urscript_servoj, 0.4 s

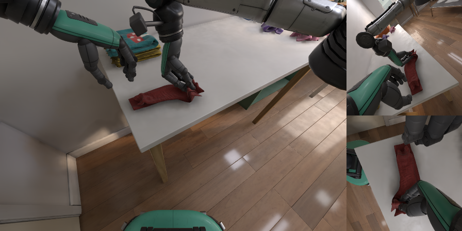R joints 122 11 -93 72 100 -106 -3, 535 -48 840, -35 -70 -63, 28 56 -78, 0, tips 15 38 125, 22 51 126, 4 50 125, -13 47 122, -28 49 110. L joints 79 50 -30 121 87 -92 3, 492 130 902, 0 -2 -100, -55 83 -1, 37, tips 15 -21 125, 21 -72 125, 4 -73 125, -12 -73 122, -28 -75 109. Torso joints 83. Base. Head 0 32. Camera 244 0 1089, 60 0 -80, 0 -100 0
servoj([2.1341, 0.1945, -1.6315, 1.2511, 1.7445, -1.8533, -0.0538]) # right
rq_move(255) # right
set_thumb([0.015, 0.038, 0.125]) # right
set_index([0.022, 0.051, 0.126]) # right
set_middle([0.004, 0.050, 0.125]) # right
set_ring([-0.013, 0.047, 0.122]) # right
set_little([-0.028, 0.049, 0.110]) # right
servoj([1.3816, 0.8665, -0.5175, 2.1197, 1.5168, -1.6034, 0.0577]) # left
rq_move(158) # left
set_thumb([0.015, -0.021, 0.125]) # left
set_index([0.021, -0.072, 0.125]) # left
set_middle([0.004, -0.073, 0.125]) # left
set_ring([-0.012, -0.073, 0.122]) # left
set_little([-0.028, -0.075, 0.109]) # left
set_torso([0.083])
set_base([0.000, 0.000, 0.0000])
set_head([-0.0014, 0.5590])

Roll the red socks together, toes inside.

servoj([2.1433, 0.1292, -1.6870, 1.1780, 1.7584, -1.8831, -0.0732]) # right
set_thumb([0.020, 0.077, 0.105]) # right
set_index([0.018, 0.030, 0.116]) # right
set_middle([0.005, 0.042, 0.120]) # right
servoj([1.3833, 0.8663, -0.5166, 2.1211, 1.5179, -1.6045, 0.0598]) # left
rq_move(157) # left
set_thumb([0.015, -0.020, 0.124]) # left
set_ring([-0.012, -0.072, 0.122]) # left
set_base([0.000, 0.000, -0.0001])
